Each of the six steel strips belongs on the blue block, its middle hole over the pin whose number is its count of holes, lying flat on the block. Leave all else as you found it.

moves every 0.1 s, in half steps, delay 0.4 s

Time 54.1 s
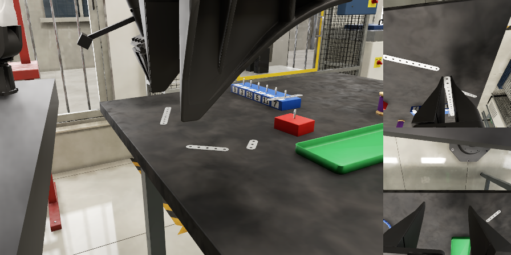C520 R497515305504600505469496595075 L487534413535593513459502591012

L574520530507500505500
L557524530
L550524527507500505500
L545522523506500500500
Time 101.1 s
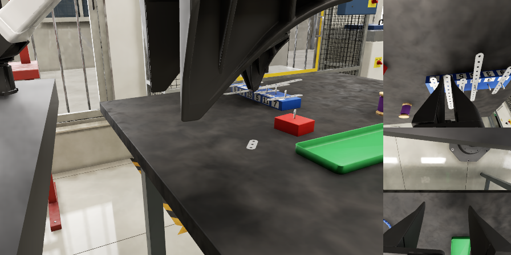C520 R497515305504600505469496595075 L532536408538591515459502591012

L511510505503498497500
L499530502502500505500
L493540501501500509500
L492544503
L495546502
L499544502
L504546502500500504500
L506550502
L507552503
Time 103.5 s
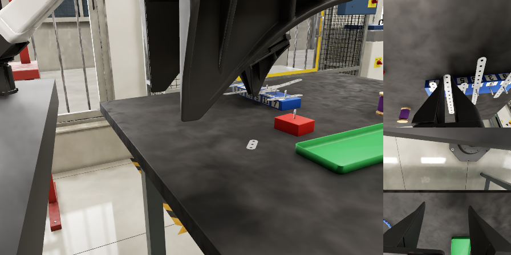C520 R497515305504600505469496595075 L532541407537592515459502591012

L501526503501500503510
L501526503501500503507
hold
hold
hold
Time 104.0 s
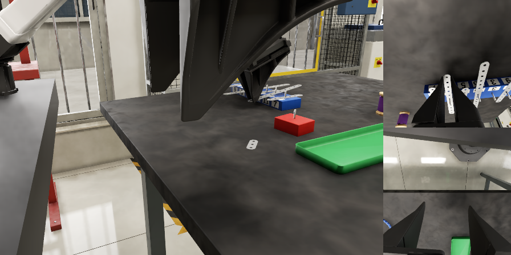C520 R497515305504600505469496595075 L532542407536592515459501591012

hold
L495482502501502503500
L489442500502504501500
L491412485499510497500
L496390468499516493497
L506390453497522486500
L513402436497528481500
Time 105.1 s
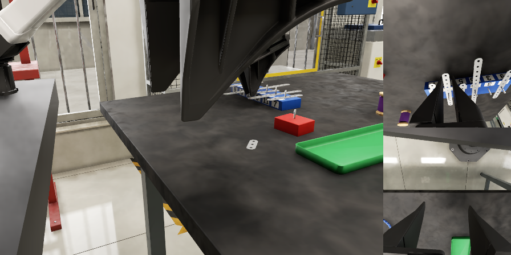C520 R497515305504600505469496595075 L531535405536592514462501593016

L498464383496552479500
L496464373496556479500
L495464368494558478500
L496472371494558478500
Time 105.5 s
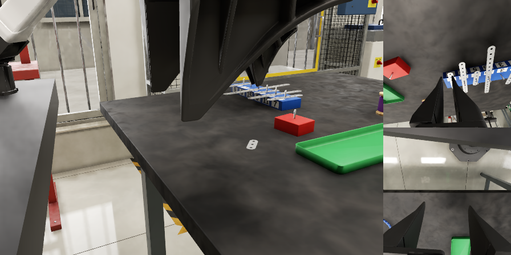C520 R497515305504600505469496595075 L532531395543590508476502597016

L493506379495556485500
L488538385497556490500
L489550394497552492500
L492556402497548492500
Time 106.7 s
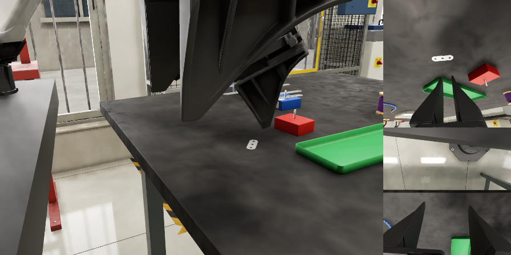C520 R497515305504600505469496595075 L528539354549585478535504594016

L491540485498504506500
L492546484496500505500
L489556485497500507500
L483562489
L477564493499500513500
L473562493
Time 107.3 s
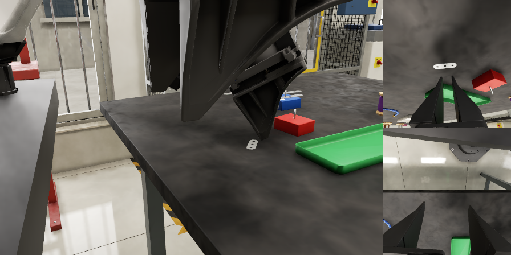C520 R497515305504600505469496595075 L527541354548585478536503593016

L477552493
L478550491500502511500
hold
hold
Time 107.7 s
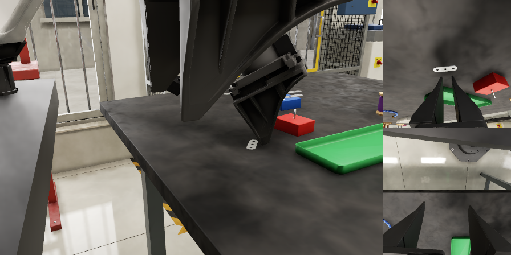C520 R497515305504600505469496595075 L527544354548585479536503593016

L478520491496502505500
L477496493494502498500
L464490503497500497500
L450488512500496496500
L429490521
L417492524
L419492523
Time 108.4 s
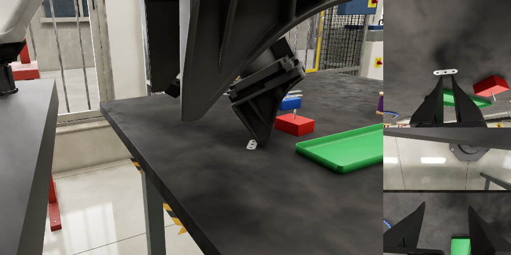C520 R497515305504600505469496595075 L527543354550584478536504593016

L421494524
L421494524
L424494523501498498500
L419494523
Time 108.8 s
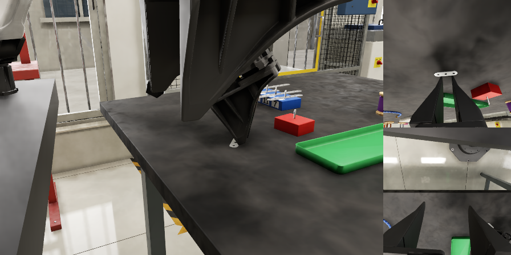C520 R497515305504600505469496595075 L517543358550584478535503594016

L419494523
L422496522
L427496520501496498500
L439496518501496498500
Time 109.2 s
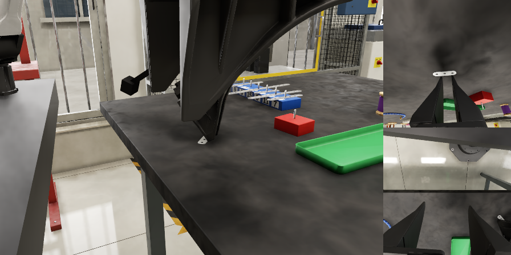C520 R497515305504600505469496595075 L505544362549584478535503593016

L448496516
L461496512
L471496508
L481494505501498498500
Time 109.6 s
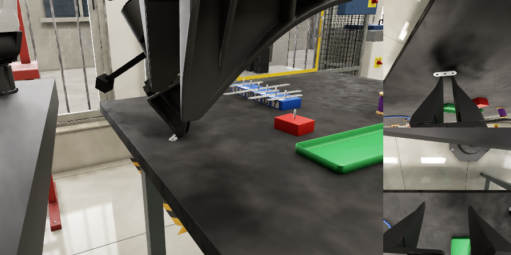C520 R497515305504600505469496595075 L495544365548585479536503593016

L487494501
hold
hold
L490472503
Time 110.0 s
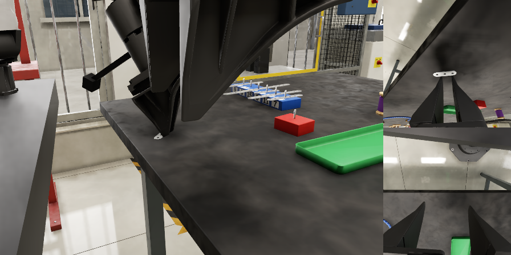C520 R497515305504600505469496595075 L490544367549585479535503594016

L492452503502496501500
L493428506502490501500
L498408504501480498510
L510406502499468493500
L513422501497456490500
L502466505503448499500
L493504512506442507500
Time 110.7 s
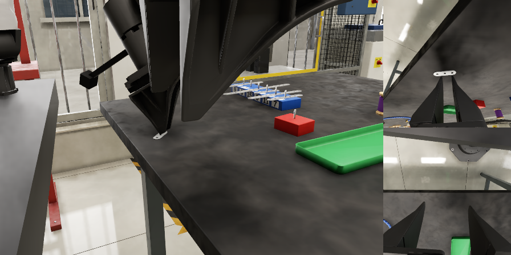C520 R497515305504600505469496595075 L489541368547586480534503594018

L490516513507440509500
L492516514508438507500
L493514512506438507500
L491508511507440505500
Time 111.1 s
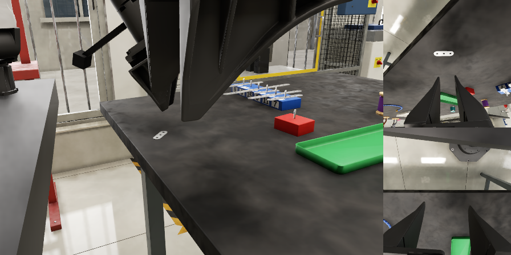C520 R497515305504600505469496595075 L491533367552584487519504598026

L491502511506440502500
L494502510506440500500
L493502512506440500500
L490504513508440501500
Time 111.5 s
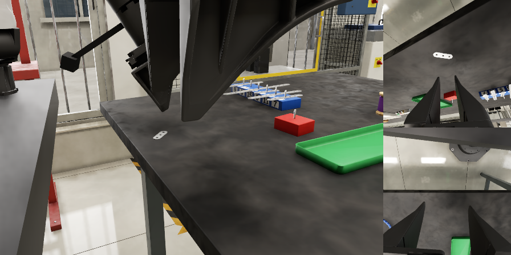C520 R497515305504600505469496595075 L489534369551586501494503600026

L490506513508440501500
L490506513508440501500
L490508513508440501500
L488508513508440501500
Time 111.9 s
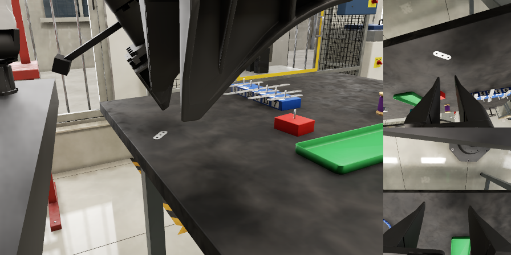C520 R497515305504600505469496595075 L489534369549586512472502596026

L488508513508440501500
L489508511508440501500
L489510511508440501500
L490512509508440501500
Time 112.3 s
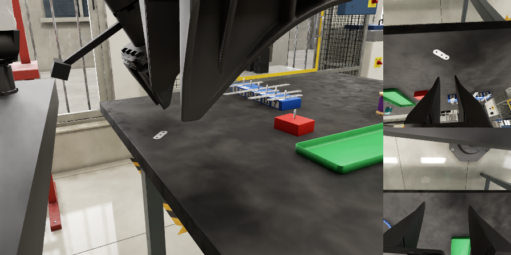C520 R497515305504600505469496595075 L488534370543586526447501585026

L488516508508442501500
L489518506506444500500
L489524500504448502500
L490528492501454503500
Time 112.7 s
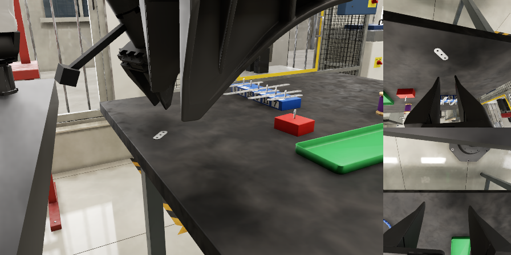C520 R497515305504600505469496595075 L488534371535586537427500568026

L494532489499460502500
L495538487499468502500
L494544489497476501500
L494550489
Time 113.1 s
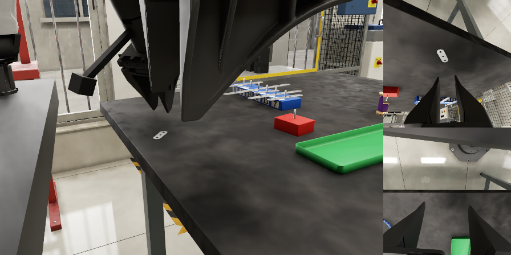C520 R497515305504600505469496595075 L487537371524586545413499549026

L494542489
L494534489
hold
hold
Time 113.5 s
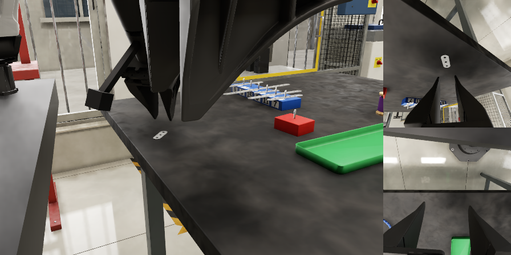C520 R497515305504600505469496595075 L487541371518586548407500536026

hold
L490532492
L490540492
L488546493
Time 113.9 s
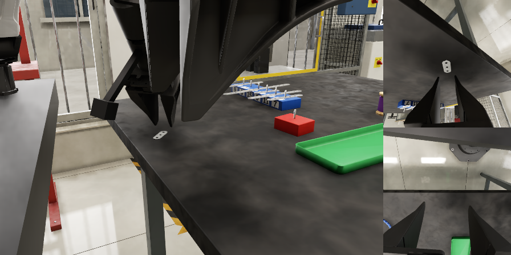C520 R497515305504600505469496595075 L488542370518586548406501534026

L484550496
L483546495500498506500
L483540493
L486534492498498506500
L486534492498498506485
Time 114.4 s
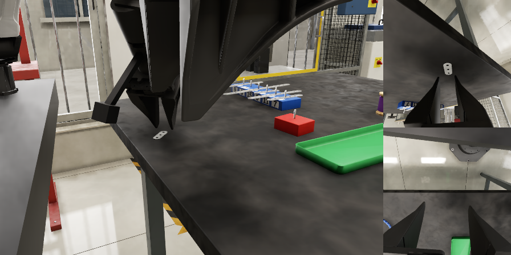C520 R497515305504600505469496595075 L488545370518586548406501534026

hold
hold
L485532494498498506497
hold
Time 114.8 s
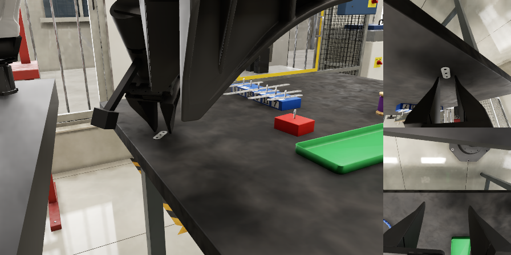C520 R497515305504600505469496595075 L487545371518586548406501534013

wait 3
L493518495492504503500
L498504495487510499500
L496500494484520498500
L490500492481530499500
L489498491481540499500
L490498492483548500500
L492498493485552500500
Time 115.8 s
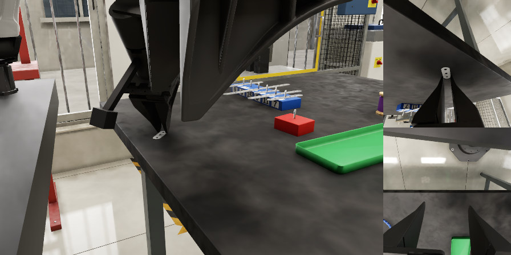C520 R497515305504600505469496595075 L487545371519586547407502536012

L494498493487556499500
L494498493487556499500
L493498495489558500500
L491498494491558501500
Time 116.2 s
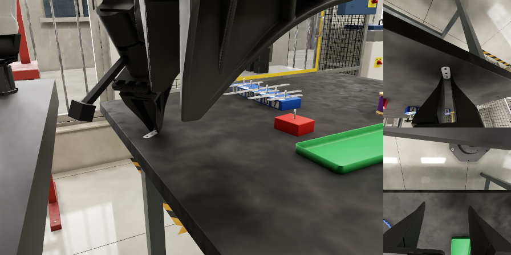C520 R497515305504600505469496595075 L484545372526588539414503552012

L489498495492556499500
L487498495494554500500
L483500493493550501500
L479500487495548502500
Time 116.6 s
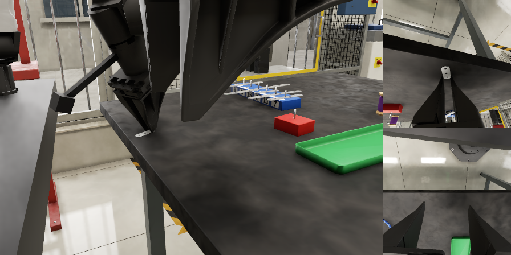C520 R497515305504600505469496595075 L482545373534589530429504570012

L474500483495544502500
L470500483495538502500
L467502485494530504500
L470500483495520502500
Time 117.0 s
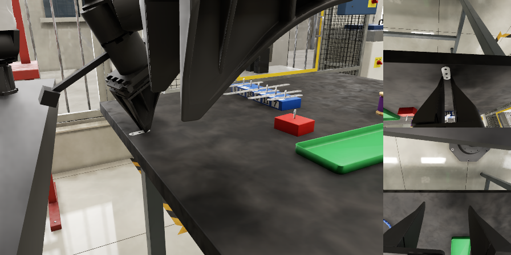C520 R497515305504600505469496595075 L480545373540589522446504584012

L472498480493512501500
L478496480
L483494482492506499500
hold
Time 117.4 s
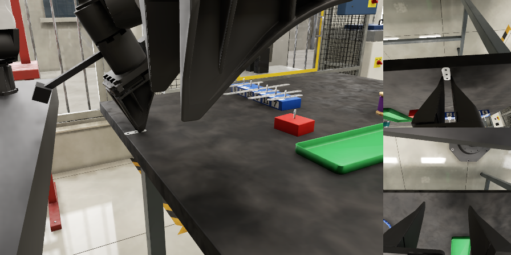C520 R497515305504600505469496595075 L477545372542589516456504590012

hold
L492494488
hold
L494494489494502500522
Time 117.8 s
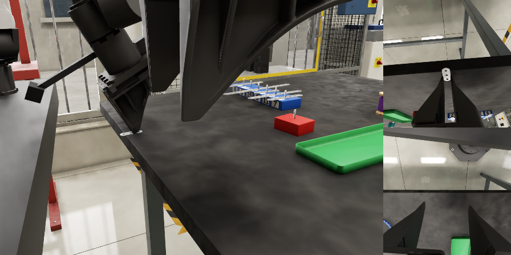C520 R497515305504600505469496595075 L476545371542589515458505591012

hold
hold
hold
L490494494
L484490502500500500500
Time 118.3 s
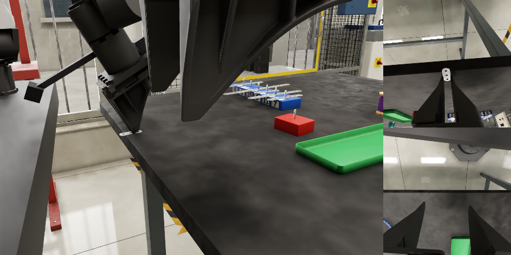C520 R497515305504600505469496595075 L476545371543589514458505591025

L475484507504496500500
L467484506507496499500
L462484502
L467488502
L477494504504498500500
L487510505
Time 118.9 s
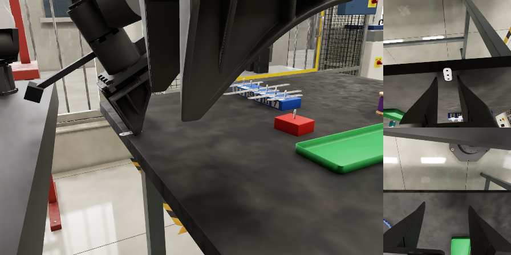C520 R497515305504600505469496595075 L475544370543589514458506591034

L497526503
L498532504504498500500
L501532503
L501530503
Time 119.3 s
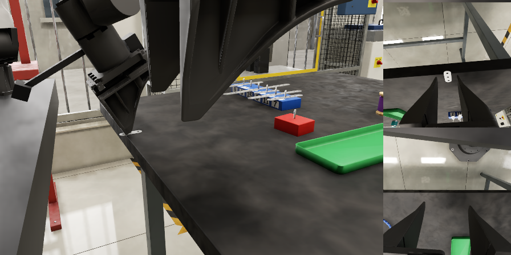C520 R497515305504600505469496595075 L472543369543589515459505591034

L498524504504498500500
hold
hold
L498522506504498502466
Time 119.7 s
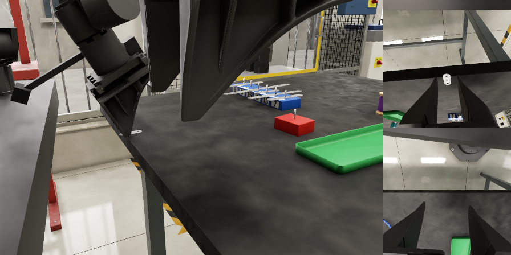C520 R497515305504600505469496595075 L472545369542589515458504591034

hold
L495522507
hold
hold
hold
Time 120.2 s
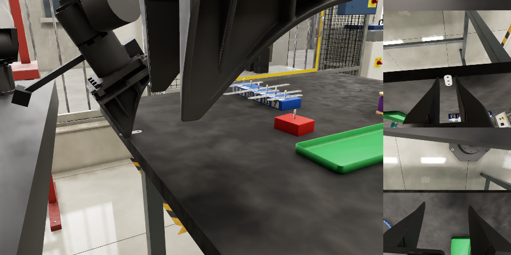C520 R497515305504600505469496595075 L472545369543589515459504591012

L501488507501502503500
L509456510497504501500
L523436522497508501500
L540422534496510498500
L575428550496512494500
L597448565497512492500
L602468583500514494500
L607476593502514494500
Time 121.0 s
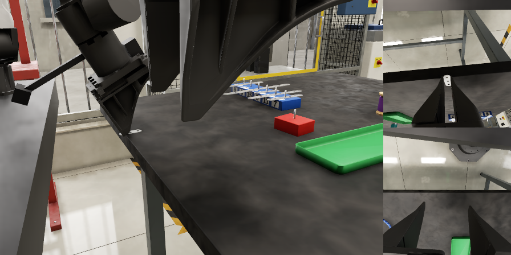C520 R497515305504600505469496595075 L473543371541590516459503591012

L614482596502514494500
L619486596502514494500
L619488596502516494500
L615492599
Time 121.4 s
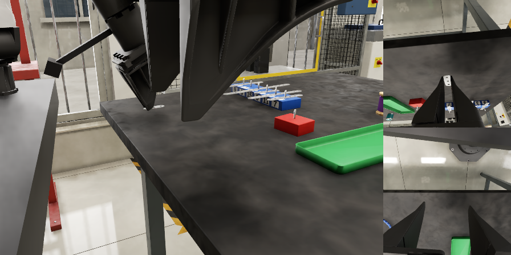C520 R497515305504600505469496595075 L484536380544588515459505591012

L602498600501514498500
L589506601500514504500
L580508600
L577510596501512507500
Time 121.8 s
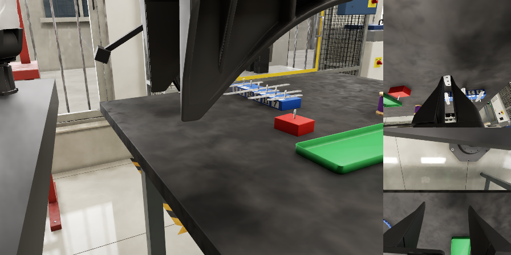C520 R497515305504600505469496595075 L499533397546587517459504591012

L570514589
L561518579500510506500
L553522567500510506500
L546526557500508506500
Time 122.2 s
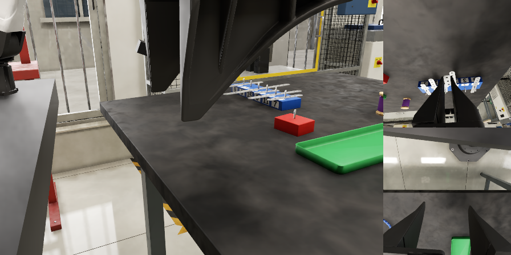C520 R497515305504600505469496595075 L516532415549586517461504592012

L539528546
L534528538498506504500
L533526526497506501500
L531524519499506497500
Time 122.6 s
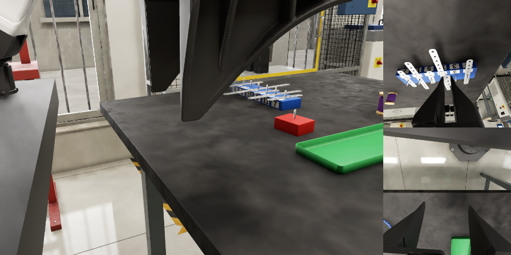C520 R497515305504600505469496595075 L527532427550585518462503592012

L525520512499504497500
hold
hold
L517510505
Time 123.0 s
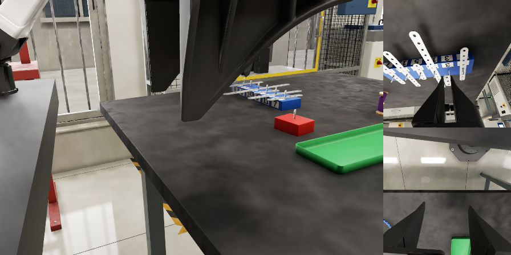C520 R497515305504600505469496595075 L533534433551584518463503593012

hold
hold
L517498505502506494500
L517492507507508494500
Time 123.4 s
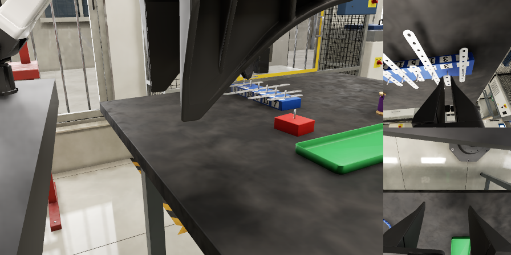C520 R497515305504600505469496595075 L534535433551584518463503593012

L507510505504506500500
L495534502501504507500
L491544501498502510500
L491550501
L493554501498500510500
L497550501
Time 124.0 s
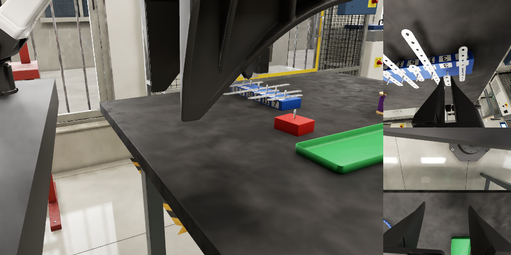C520 R497515305504600505469496595075 L534535434551584518464501593012

L502548501500500506500
L504550502
L504552502
hold
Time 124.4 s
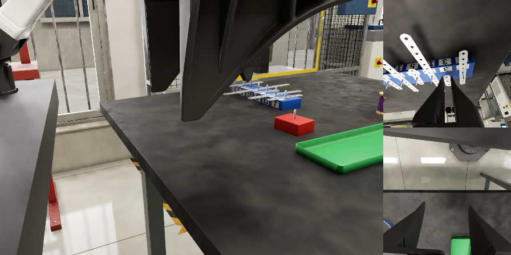C520 R497515305504600505469496595075 L533537434550585518464501593012

hold
L504532502499500502500
hold
hold
L502528501499500502510
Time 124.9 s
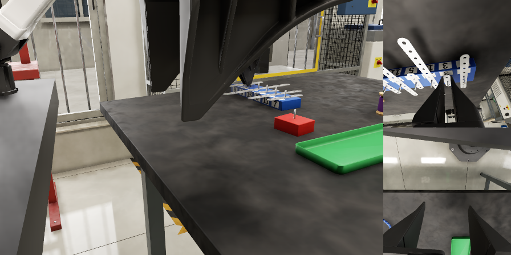C520 R497515305504600505469496595075 L534540434549585518464501593012

L501528503499500502507
hold
hold
hold
hold
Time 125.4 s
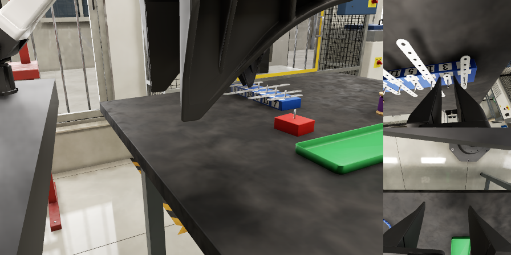C520 R497515305504600505469496595075 L534540434549585518464501593019

L496484500
L492440499500500500500
L490412498
L489388495
L472376484499500493500
L450376469497500490540
L430382459497500486540
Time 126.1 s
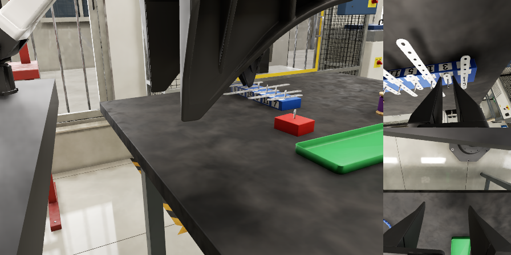C520 R497515305504600505469496595075 L533539434548586518464501593019

L416404451497500486540
L416434453499500491525
L424456463
L436466472
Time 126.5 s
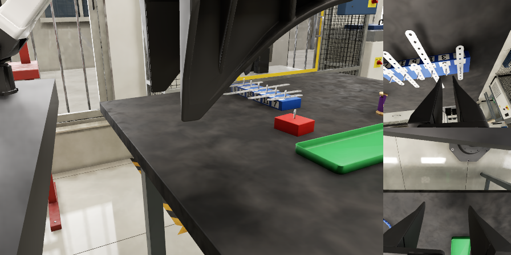C520 R497515305504600505469496595075 L530526432550585518465501593039

L447470481
L461470484
L476472486502498490500
L489474491
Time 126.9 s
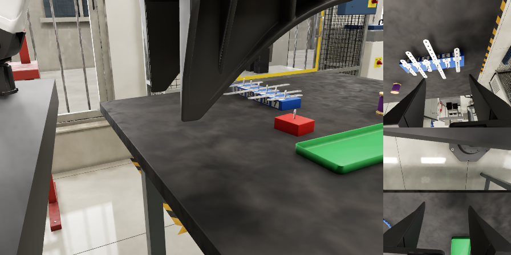C520 R497515305504600505469496595075 L516518426551585516466503594075

hold
hold
hold
hold
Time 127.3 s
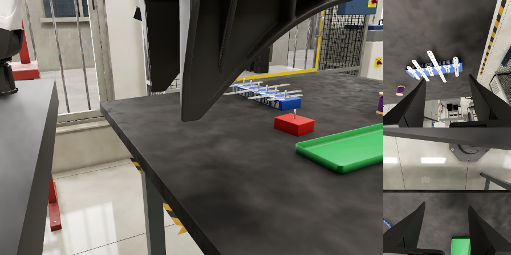C520 R497515305504600505469496595075 L509516424551585516466503594075

hold
hold
hold
hold
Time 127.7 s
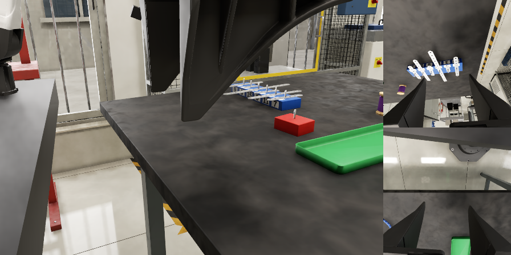C520 R497515305504600505469496595075 L509516424551585516466503594075

hold
hold
hold
hold
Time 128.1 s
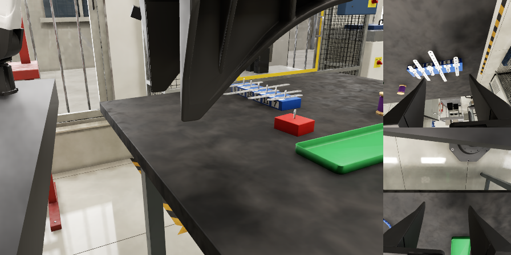C520 R497515305504600505469496595075 L509516424551585516466503594075

hold
hold
hold
hold
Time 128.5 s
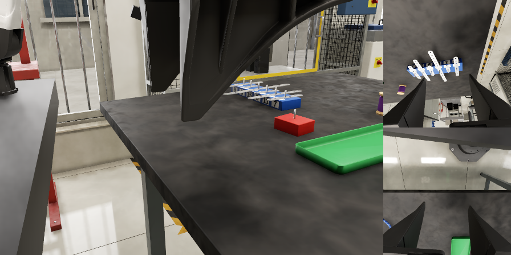C520 R497515305504600505469496595075 L509516424551585516466503594075

done
